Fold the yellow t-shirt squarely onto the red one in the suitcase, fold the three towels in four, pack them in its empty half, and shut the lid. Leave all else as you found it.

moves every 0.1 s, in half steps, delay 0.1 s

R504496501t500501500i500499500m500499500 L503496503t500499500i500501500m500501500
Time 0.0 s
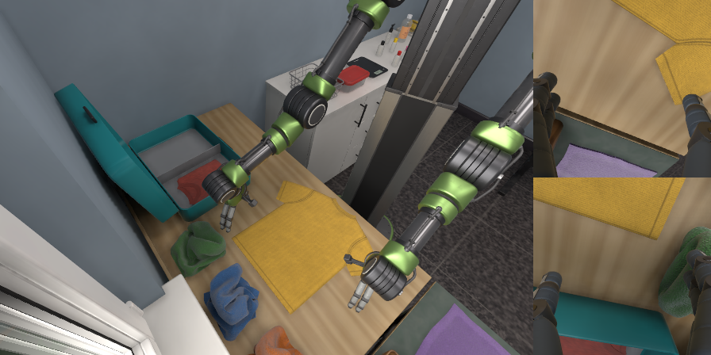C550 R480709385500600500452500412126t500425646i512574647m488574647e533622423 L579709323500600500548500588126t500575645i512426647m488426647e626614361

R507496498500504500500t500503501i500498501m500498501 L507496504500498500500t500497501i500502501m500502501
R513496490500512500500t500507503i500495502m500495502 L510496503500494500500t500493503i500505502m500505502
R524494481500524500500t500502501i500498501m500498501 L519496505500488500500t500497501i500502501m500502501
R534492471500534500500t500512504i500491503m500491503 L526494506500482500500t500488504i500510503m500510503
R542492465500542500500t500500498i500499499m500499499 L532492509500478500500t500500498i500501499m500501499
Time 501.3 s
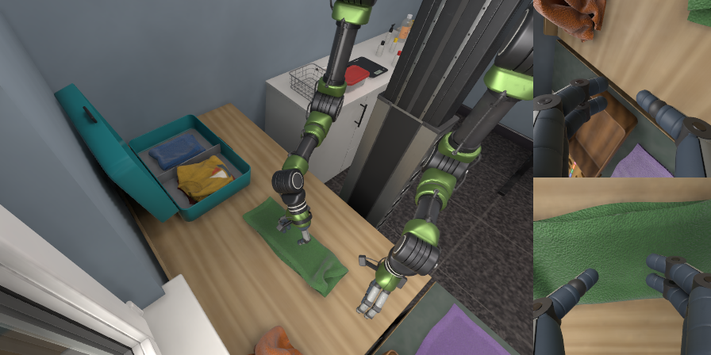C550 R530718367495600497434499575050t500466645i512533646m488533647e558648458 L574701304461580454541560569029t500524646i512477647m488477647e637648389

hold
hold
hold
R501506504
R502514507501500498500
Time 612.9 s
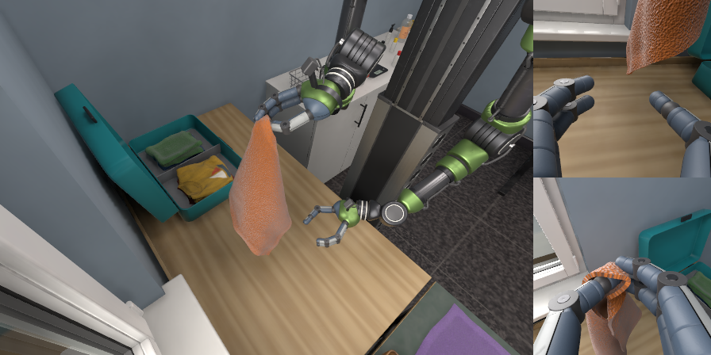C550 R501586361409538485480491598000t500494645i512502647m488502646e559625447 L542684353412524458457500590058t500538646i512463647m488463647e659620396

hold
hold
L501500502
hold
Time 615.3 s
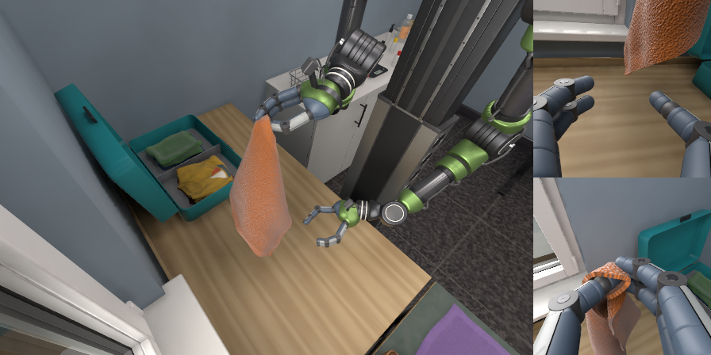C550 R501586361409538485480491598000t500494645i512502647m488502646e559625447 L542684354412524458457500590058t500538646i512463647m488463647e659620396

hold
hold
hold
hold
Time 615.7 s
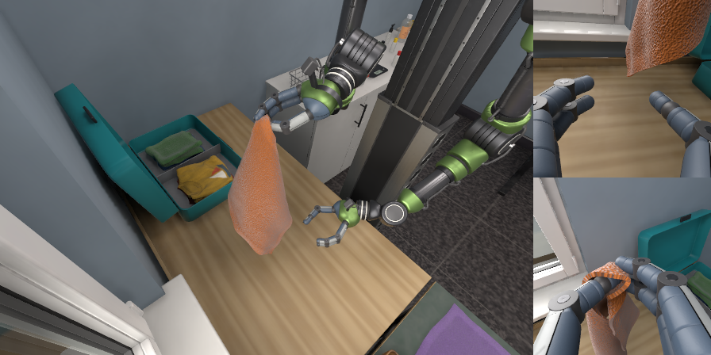C550 R501586361409538485480491598000t500494645i512502647m488502646e559625447 L542684354412524458457500590058t500538646i512463647m488463647e659620396

hold
L492502500
L480508496
L463516491
L449522488
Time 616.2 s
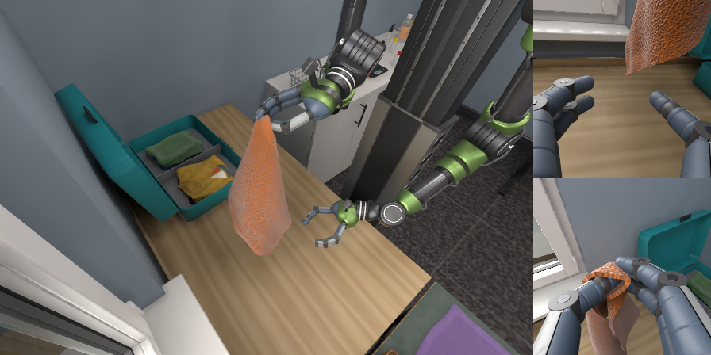C550 R501586361409538485480491598000t500494645i512502647m488502646e559625447 L540685353412524458457500590058t500538646i512463647m488463647e657621394

L442526485
L440526485
L448524487
L459518490
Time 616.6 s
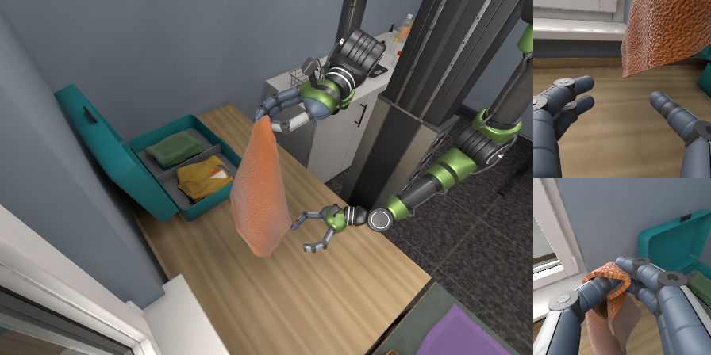C550 R501586361409538485480491598000t500494645i512502647m488502646e559625447 L530690350412524458457500590058t500538646i512463647m488463647e649624388

L474512495
hold
hold
hold
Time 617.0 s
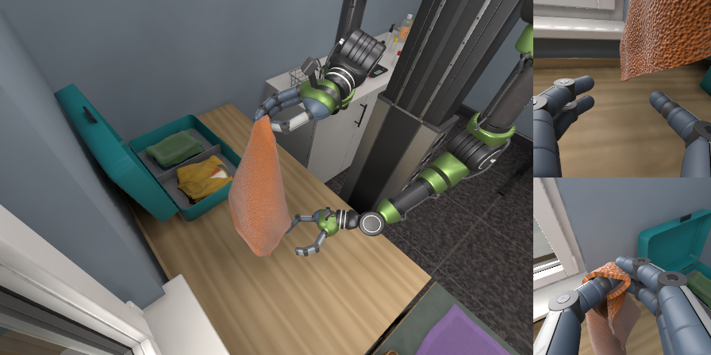C550 R501586361409538485480491598000t500494645i512502647m488502646e559625447 L527691349412524458457500590058t500538646i512463647m488463647e645625386

hold
hold
hold
hold
hold
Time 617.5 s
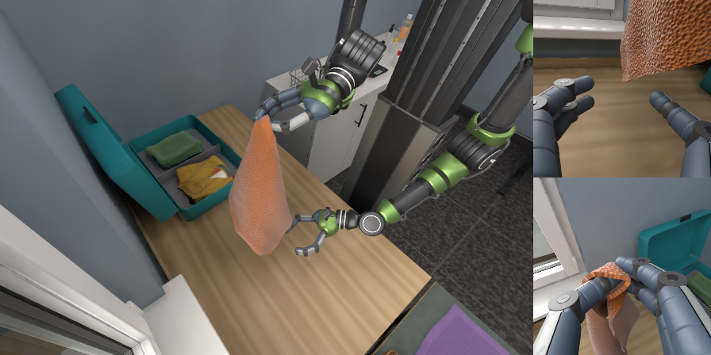C550 R501586361409538485480491598000t500494645i512502647m488502646e559625447 L527691349412524458457500590058t500538646i512463647m488463647e645625386

L494502498
L485506496
L475510493
L467512491
L462512487
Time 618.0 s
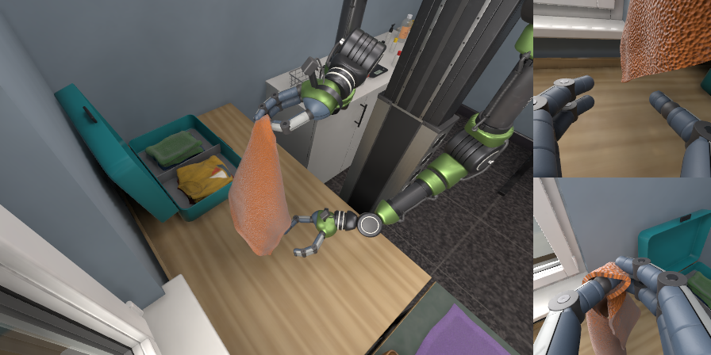C550 R501586361409538485480491598000t500494645i512502647m488502646e559625447 L524692348412524458457500590058t500538646i512463647m488463647e642626384

L460510486t500499500i500501500m500501500
L460504486
L464500488t500497500i500504500m500504500
L469492491t500493499i500505499m500505499
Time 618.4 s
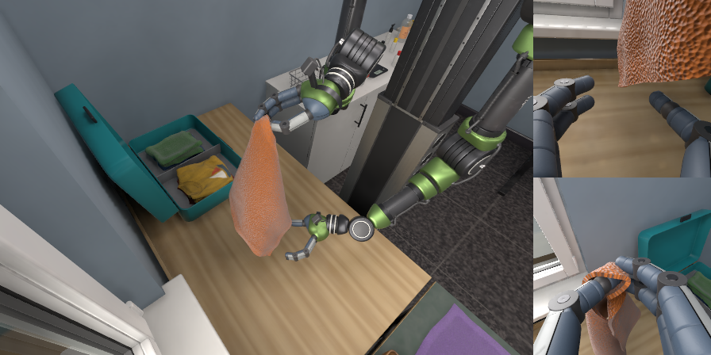C550 R501586361409538485480491598000t500494645i512502647m488502646e559625447 L518694346412524458457500590057t500537646i512463647m488463647e635627381

L477486493t500496500i500503500m500503500
L485482496t500493499i500505499m500505499
L490482497t500501500i500501500m500501500
L496486499t500501500
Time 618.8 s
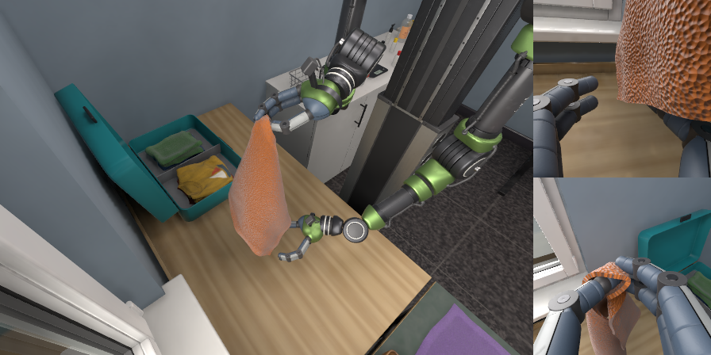C550 R501586361409538485480491598000t500494645i512502647m488502646e559625447 L514692345412524458457500590046t500531645i512468646m488468646e633627381

L499492502
hold
hold
hold
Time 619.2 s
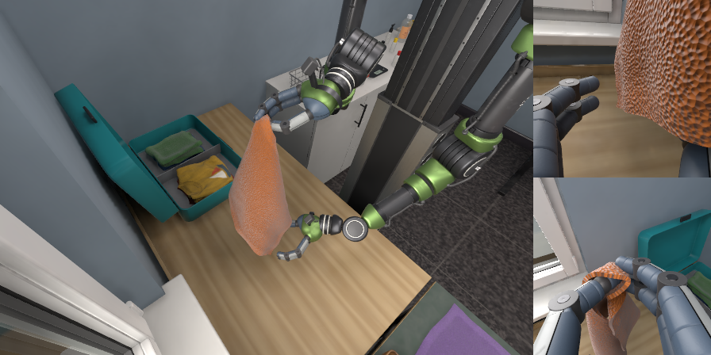C550 R501586361409538485480491598000t500494645i512502647m488502646e559625447 L514691345412524458457500590048t500533645i512468646m488468646e634627381

L498500499t500499500
L496502499t500495499i500503500m500504500
L490504497t500497500m500503500
L488504497t500493498i500506499m500506499
L487504496t500499500i500502500m500502500
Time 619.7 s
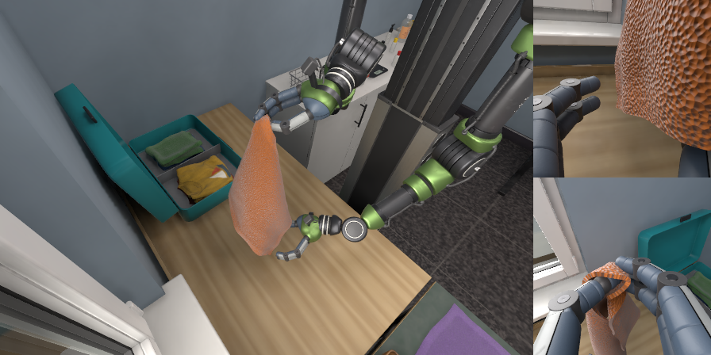C550 R501586361409538485480491598000t500494645i512502647m488502646e559625447 L513692344412524458457500590042t500530645i512470646m488471646e632627380

L490502497t500494499i500505499m500505499
L494502498t500502501i500499501m500499501
Li500499501
hold
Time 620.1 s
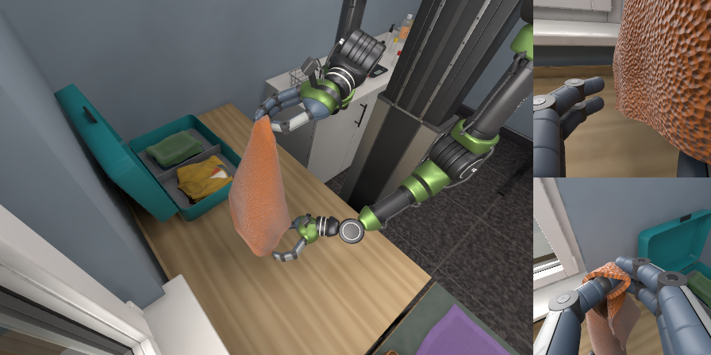C550 R501586361409538485480491598000t500494645i512502647m488502646e559625447 L511692343412524458457500590036t500527645i512473646m488473646e631627379

Lt500498500i500503500m500503500
Lt500493499i500505499m500506499
Lt500497500i500503500m500503500
Lt500493499i500506499m500506499
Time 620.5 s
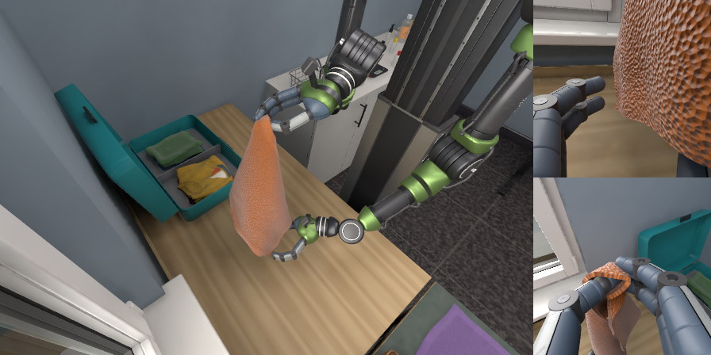C550 R501586361409538485480491598000t500494645i512502647m488502646e559625447 L511692343412524458457500590031t500524645i512476646m488476646e630627379

Lt500486496i500512497m500512497
Lt500499500i500502500m500502500
Lt500491497i500508498m500508498
Lt500506503i500496502m500496502
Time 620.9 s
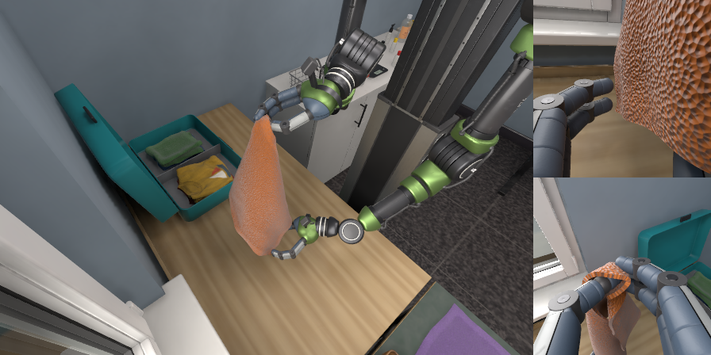C550 R501586361409538485480491598000t500494645i512502647m488502646e559625447 L511692343412524458457500590019t500518643i512482645m488482645e630627379

Lt500501502i500501501m500500501
Lt500500501i500501500m500502500
Lt500500501i500501501m500501501
Lt500494498i500505499m500505499
Lt500499501i500501501m500501501
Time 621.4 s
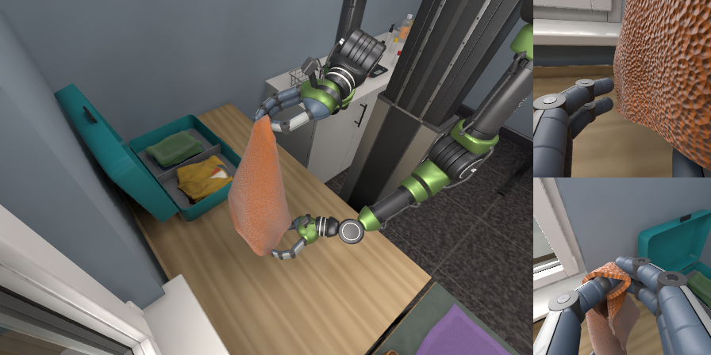C550 R501586361409538485480491598000t500494645i512502647m488502646e559625447 L511692343412524458457500590017t500517645i512483646m488484646e630627379

Lt500495499i500503499m500504499
Lt500487495i500510496m500511496
Lt500498499i500502499m500502499
Lt500493497i500507498m500507498
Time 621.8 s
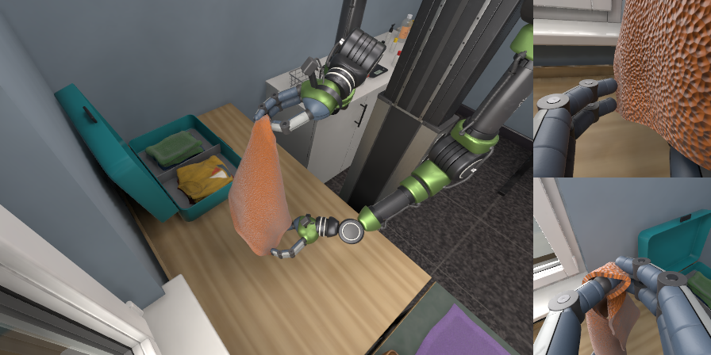C550 R501586361409538485480491598000t500494645i512502647m488502646e559625447 L511692343412524458457500590001t500508642i512490644m488491644e630627379

Lt500503504i500499503m500498503
Lt500502503
Lt500498500i500502500m500502500
Lt500482490i500515493m500516493
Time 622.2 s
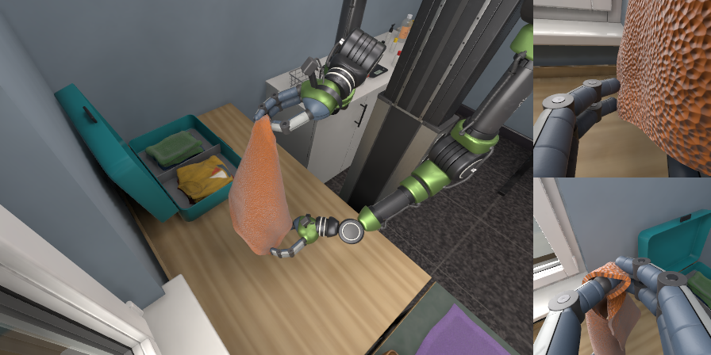C550 R501586361409538485480491598000t500494645i512502647m488502646e559625447 L511692343412524458457500590004t500510645i512489646m488490646e630627379

Lt500471481i500524487m500525487
Lt500473482i500522488
Lt500475483i500521489
Lt500475484
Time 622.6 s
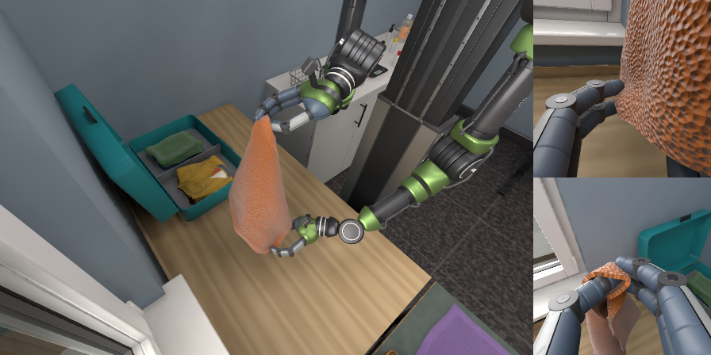C550 R501586361409538485480491598000t500494645i512502647m488502646e559625447 L511692343412524458457500590000t500506642i512494644m488495644e630627379

hold
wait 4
R502506507503494503500 L510494495496504499500
R501514513509488507500 L520492487490508497500
R500524521515478513500 L531488478481514494500
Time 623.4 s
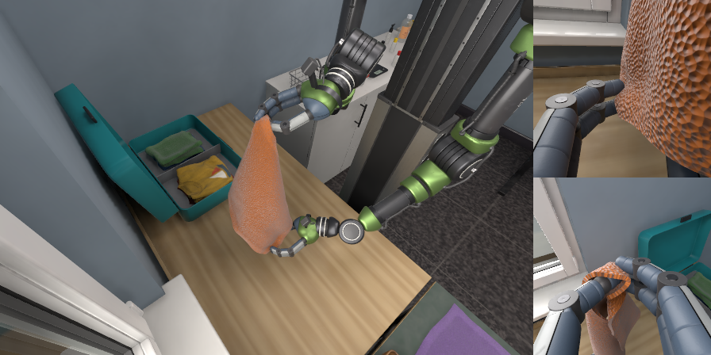C550 R501587361409537483478489597000t500494645i512502647m488502646e559625449 L512692342412524459458502591000t500506642i512494644m488495644e631627380

R500530527518470516500 L539486474476518491500
R500536529522466519500 L544484469472522490500
R501538532524464519500 L547482466470524489500
R499540531526464520500 L550482464468524489500
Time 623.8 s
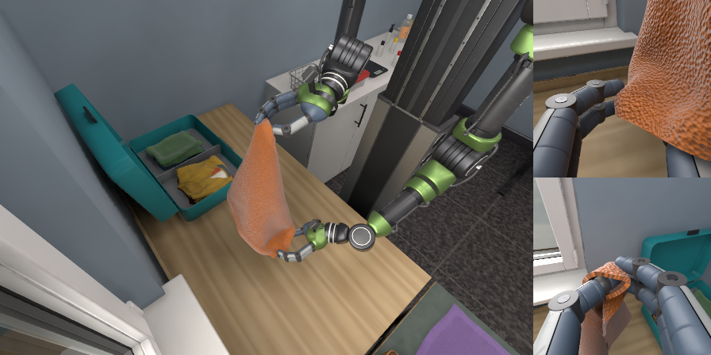C550 R501592365409531471463476590000t500494645i512502647m488502646e561627461 L518689338409523466469516594000t500506642i512494644m488495644e634627382

R499540531526462520500 L550484464468524487500
R500540529526462520500 L550484462468522487500
R499540531526462520500 L550482462470522487500
R501538532526462520500 L550482462470522489500
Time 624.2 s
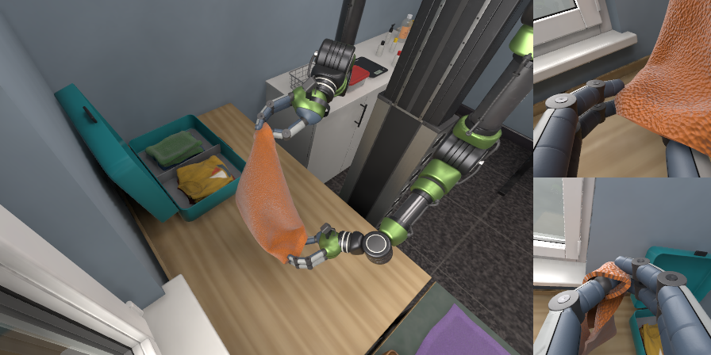C550 R500599369414526457450459576000t500494645i512501647m488502646e565627473 L526687332407524474483534592000t500505642i512494644m488495644e635626384

R499538531526462520500 L550480462470524489500
R499538531526462520500 L550482462468524489500
R499538531526462520500 L548482462468524489500
R500538529526462520500 L548482462468522489500
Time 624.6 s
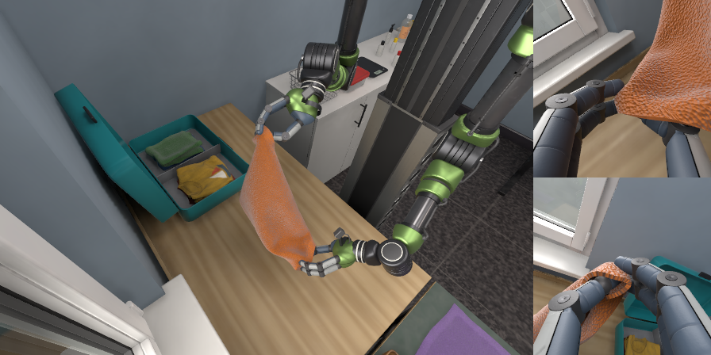C550 R500605373421524443441444558000t500494645i512501646m488502646e570625480 L534684326405526482497550586000t500505642i512494644m488495644e634627385

R500538529526462520500 L550482464470522487500
R500540529526462520500 L549480466470522487500
R499542531526462520500 L547478468470524487500
R501548532526462520500 L543474475470524489500
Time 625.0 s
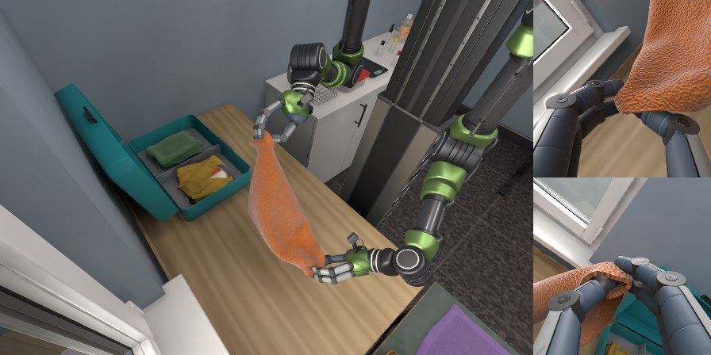C550 R500612377432525431438431537000t500494645i512501646m488502646e575625482 L541681321405530490511563577000t500505642i512494644m488495644e633627384

R502554530527462520500 L539470480468524489500
R502558530527462520500 L535466487468524489500
R502560530526462520500 L533466493468524489500
R503562532526462520500 L533464495470524489500
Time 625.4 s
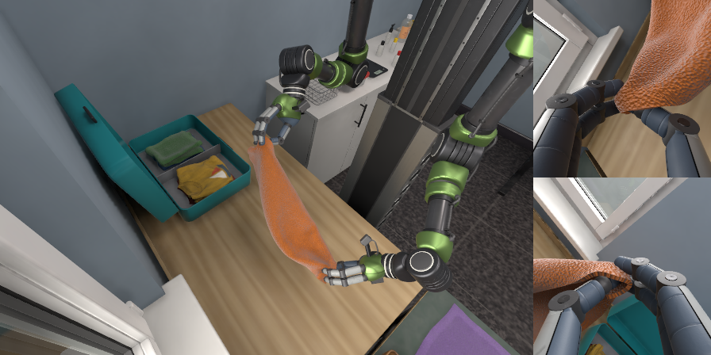C550 R500621382444529422441420513000t500494645i512501646m488502646e579624482 L547677318406534497525574562000t500505642i512494644m488495644e632627385

R503562532526462520500 L532464497470524489500
R503562532526462520500 L533462495470524489500
R502562530526462520500 L532464497470524487500
R502564530526462520500 L530464496470524487500
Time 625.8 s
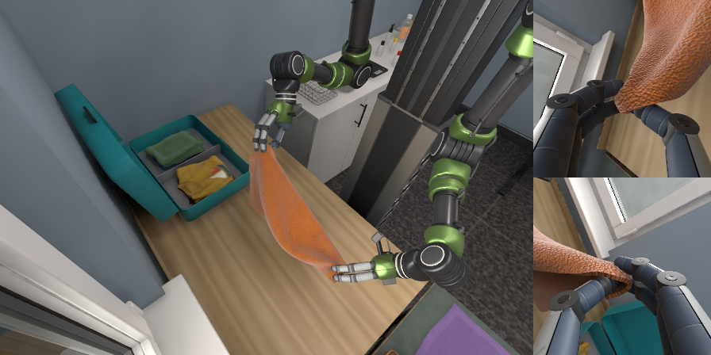C550 R501631386457534416449414490000t500494644i512501646m488502646e581624480 L552671317408540503537581545000t500505642i512494644m488495644e633626386

R502562530526462520500 L530464496470524489500
R502564530526462520500 L530462496468524489500
R501562532526464520500 L532462497468524489500
R502562530527464520500 L532462497468524489500
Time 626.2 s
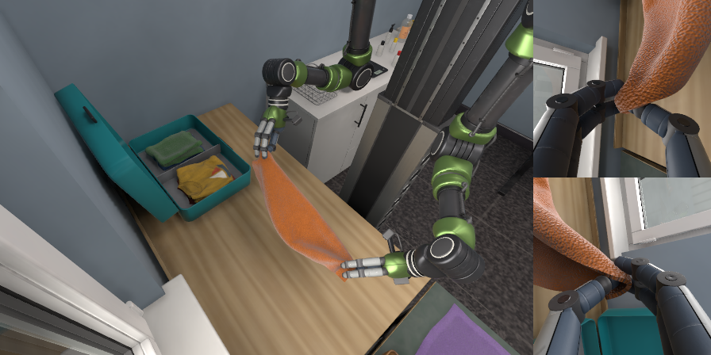C550 R501641391471542414463412469000t500495644i512501646m488502646e581624478 L557666317412547507547585525000t500505642i512494644m488495644e633626387

R502562530527464520500 L532464497470524489500
R500560527527462520500 L530464496470524489500
R501556525526462520500 L528466498470522489500
R502550523522468517500 L526470497474520490500
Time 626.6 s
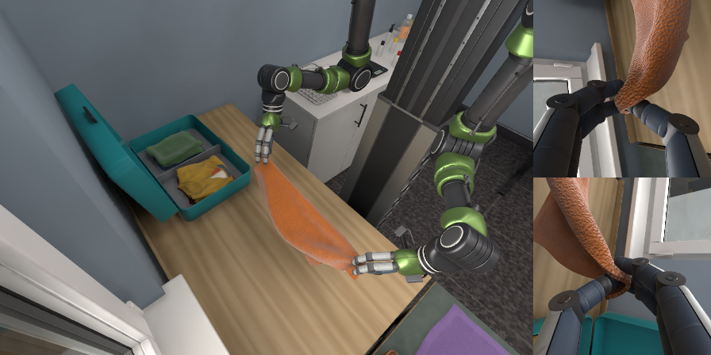C550 R501651395483552416481415451000t500495644i512501646m488502646e580625477 L562660316416554510554584504000t500505642i512494644m488495644e633626388

R502542521517474513500 L523474498479516492500
R502530515 Lm500520489
R502516509507492504500
L504496501498502499500
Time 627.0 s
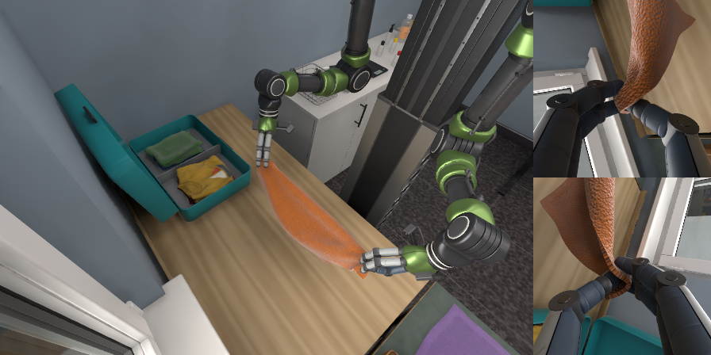C550 R501657397489557419492418443000t500495644i512501646m488502646e579625476 L564657315419557511557582493000t500505642i512494644m488495644e634626388

hold
R501498502 L501498502
R501498502499500502500
hold
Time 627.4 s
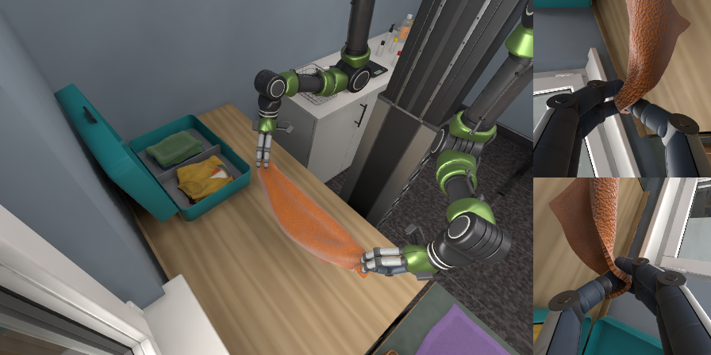C550 R501657397489558419492419443000t500495644i512501646m488502646e579625476 L564657315419557511557582493000t500505642i512494644m488495644e634626388

hold
hold
hold
hold
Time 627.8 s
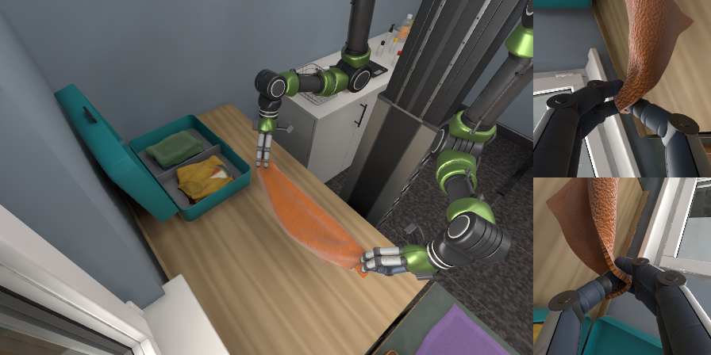C550 R501657398489558419492418443000t500495644i512501646m488502646e579625477 L564657316419557511557582493000t500505642i512494644m488495644e634626388

hold
hold
hold
hold
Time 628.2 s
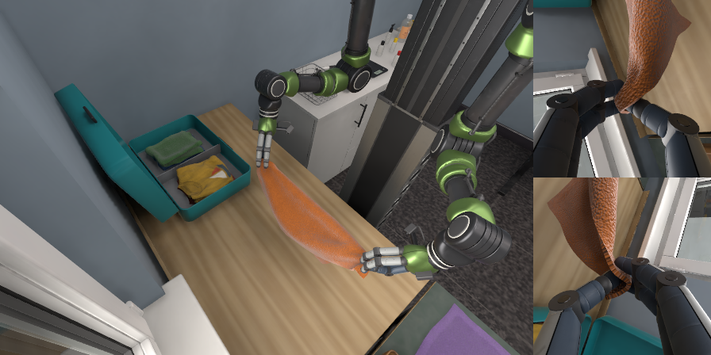C550 R501657398489558419492418443000t500495644i512501646m488502646e579625477 L564657316419557511557582493000t500505642i512494644m488495644e634626388

R511502512502498499500 L512502510499500498500
R523506521506498500500 L523506521498500493500
R534512533511500499500 L534512533497500489500
R543516539515500498500 L542516541496500484500
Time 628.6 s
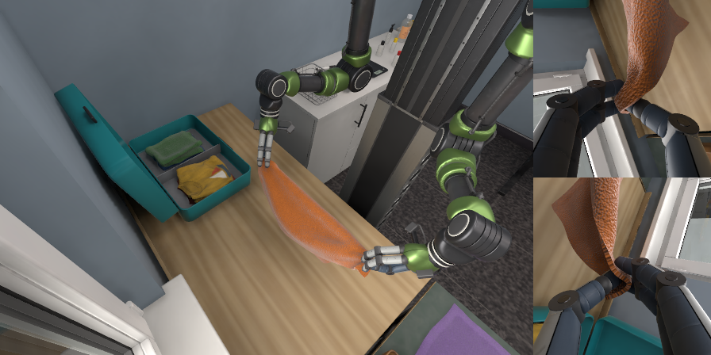C550 R504659400490560421492420441000t500495644i512501646m488502646e581624478 L567658318420560510559580492000t500505642i512494644m488495644e635626391

R548520543517500499500 L547522545497500482500
R550526544520500497500 L549526545497500482500
R547534539517500499500 L547534540499500483500
R541540532515500498500 L540538534498502485500
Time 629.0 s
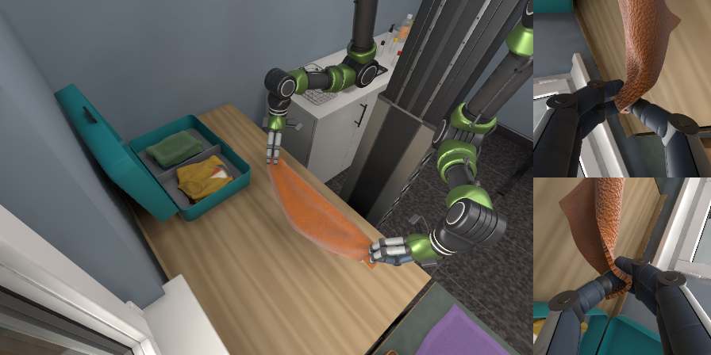C550 R511662406490567427491426433000t500495644i512501646m488502646e587622482 L574662325426567509566574491000t500505642i512494644m488495644e638624399

R527546522513498499500 L525546522499502487500
R512550510511498499500 L512550510499500489500
R493552494511500499500 L491552495499500489500
R478552481509500498500 L478552483498500491500
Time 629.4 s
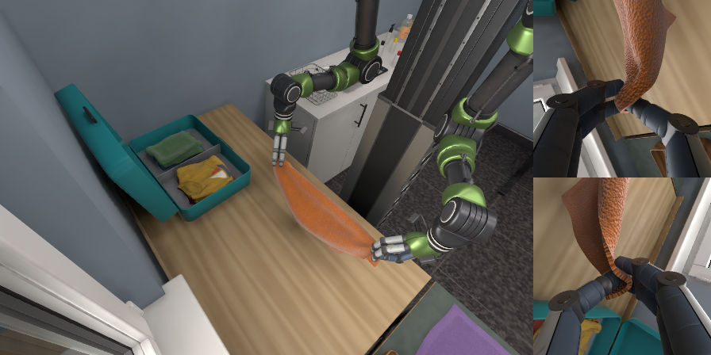C550 R514670409491572431491430429000t500495644i512501646m488502646e588621484 L577670327431572509571570491000t500505642i512494644m488495644e640624401

R465548471509500498500 L464548473498500491500
R456546466 L456546466498500493500
R452544463506500500500 L452544463498500493500
R452544463506500500500 L450544463500500494500
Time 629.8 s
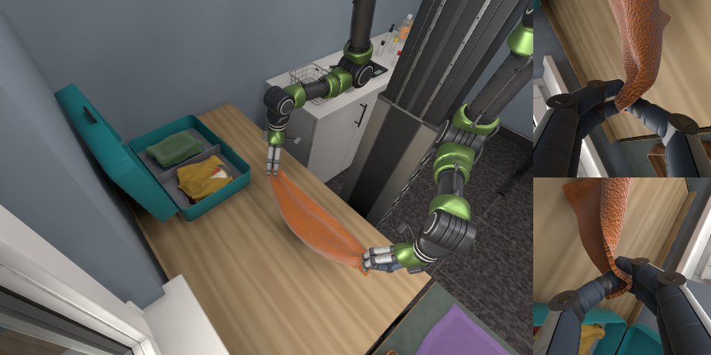C550 R508678404492574434490433426000t500495644i512501647m488502646e580624480 L571678322434575509574567490000t500505642i512494644m488495644e638625394

R452544463508500500500 L452544463500500494500
R454544466508500500500 L454546464500500494500
R457546467508500500500 L457546467498500493500
R461544470506500500500 L461544470498500493500
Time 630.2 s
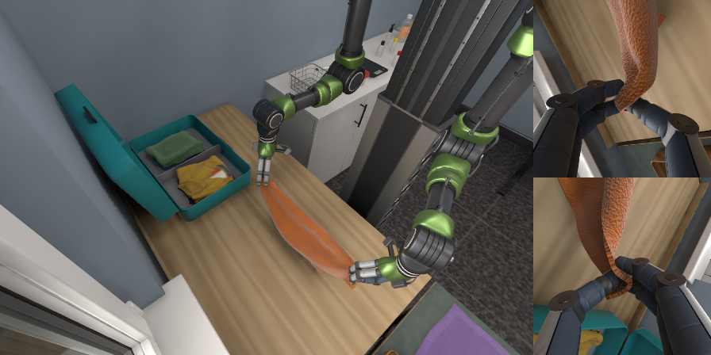C550 R500686398492577437490436423000t500495644i512501647m488502646e571626473 L563686316437577509576564490000t500505642i512494644m488495644e633627385

R464540473506500500500 L466540474
R471534479 L471534479499500496500
R481522486 L481522486
R491512493
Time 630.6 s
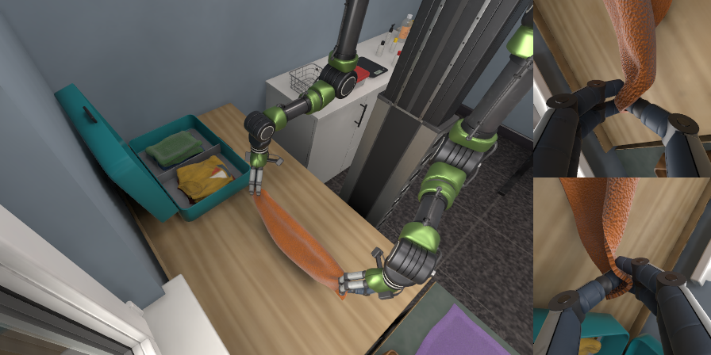C550 R495692394492579439490438422000t500495644i512501647m488502646e565627468 L558692312439579509578562490000t500505642i512494644m488495644e629627379

hold
hold
hold
hold
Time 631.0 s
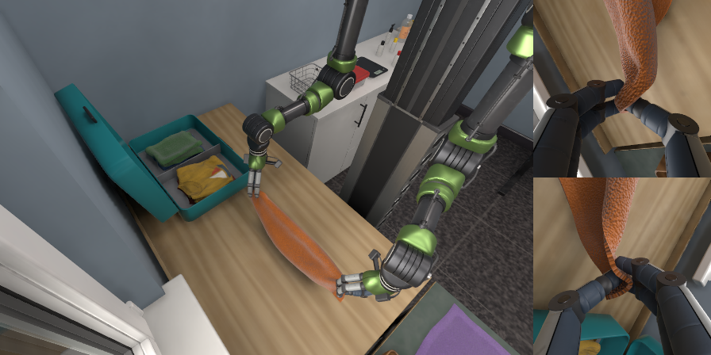C550 R495692394492579439490439422000t500495644i512501647m488502646e564627468 L558692312439579508578562490000t500505642i512494644m488495644e629627378

hold
hold
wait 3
R491506493 L491506493
R481514486 L480514484
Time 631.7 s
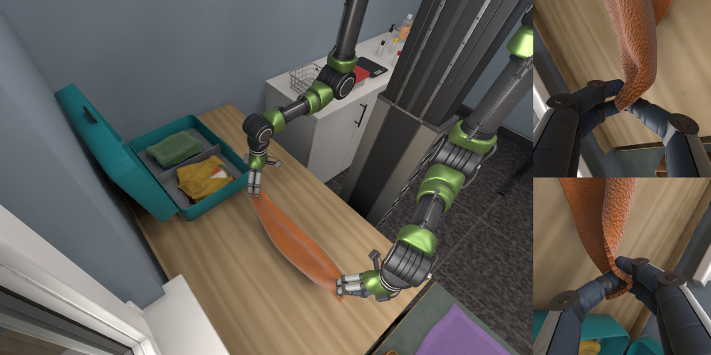C550 R495692394492579439490439422000t500495644i512501647m488502646e564627468 L558692312439579508578562490000t500505642i512494644m488495644e629627378

R467524476 L468524474
R459530469498500499500 L461530470499500502500
R456534466 L456536466
R454536466498500501500 L454538466
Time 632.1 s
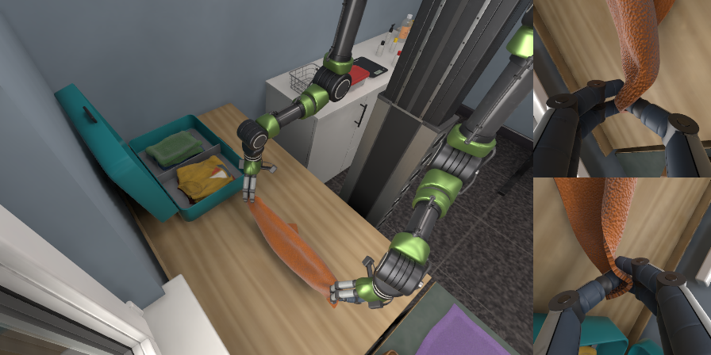C550 R489697389492578439489438422000t500495644i512501647m488502646e558627463 L552697307438578509578562490000t500505642i512494644m488495644e624626372

R454536466 L454540466499500502500
R456538466 L456544466
R457538469498500501500 L459548468499500502500
R460538472 L461552468
